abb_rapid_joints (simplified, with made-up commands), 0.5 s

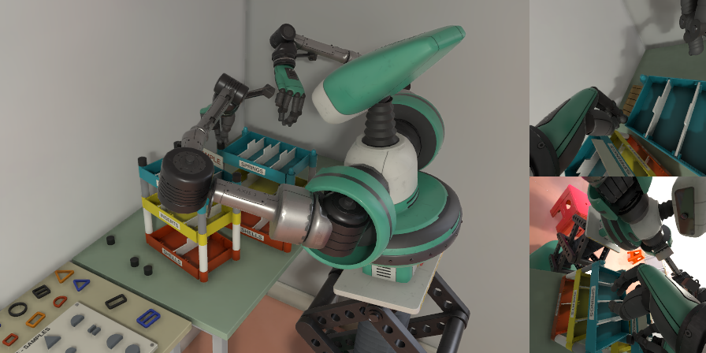R joints 108 68 -78 107 144 -99 -99, 368 -197 315, 13 29 -95, -83 55 5, 16, tips 15 31 124, 24 63 126, 6 62 126, -10 41 66, -22 39 60. L joints 113 27 -86 105 79 -66 43, 483 -67 277, 3 -2 -100, -76 65 -4, 0, tips 14 -54 119, 22 -47 124, 5 -41 118, -10 -43 56, -22 -42 51. Torso joints 221. Base. Camera -197 1023 978, 38 -75 -53, -88 -47 3
T_ROB_R: MoveAbsJ [108.3,68.0,-77.6,107.3,144.1,-99.4,-99.4], v10, fine, tool0;
T_ROB_R: g_MoveTo 16.1;
T_ROB_R: Set_thumb [15.1,31.2,124.5];
T_ROB_R: Set_index [23.6,62.7,125.7];
T_ROB_R: Set_middle [6.5,62.0,125.7];
T_ROB_R: Set_ring [-10.2,40.6,66.0];
T_ROB_R: Set_little [-21.8,38.8,59.7];
T_ROB_L: MoveAbsJ [112.7,27.5,-86.4,105.2,79.3,-66.2,42.6], v10, fine, tool0;
T_ROB_L: g_MoveTo 0.0;
T_ROB_L: Set_thumb [14.1,-54.1,119.3];
T_ROB_L: Set_index [22.0,-46.7,123.8];
T_ROB_L: Set_middle [5.1,-40.7,117.8];
T_ROB_L: Set_ring [-9.9,-43.2,56.2];
T_ROB_L: Set_little [-21.6,-42.2,50.8];
Set_torso [220.9];
Set_base [0.0,0.0,0.0];

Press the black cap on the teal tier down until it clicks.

T_ROB_R: g_MoveTo 16.4;
T_ROB_R: Set_thumb [15.3,31.3,124.5];
T_ROB_R: Set_index [23.7,63.0,125.7];
T_ROB_R: Set_middle [6.5,62.1,125.7];
T_ROB_R: Set_ring [-10.3,40.8,65.8];
T_ROB_R: Set_little [-21.5,38.7,59.7];
T_ROB_L: MoveAbsJ [113.5,24.9,-85.4,100.2,82.5,-68.7,39.4], v40, fine, tool0;
T_ROB_L: g_MoveTo 0.5;
T_ROB_L: Set_thumb [17.6,-66.3,111.6];
T_ROB_L: Set_index [19.8,-37.5,119.5];
T_ROB_L: Set_middle [5.2,-41.3,119.4];
T_ROB_L: Set_ring [-10.0,-43.3,56.0];
T_ROB_L: Set_little [-21.3,-42.3,50.9];
Set_base [0.1,0.0,0.0];
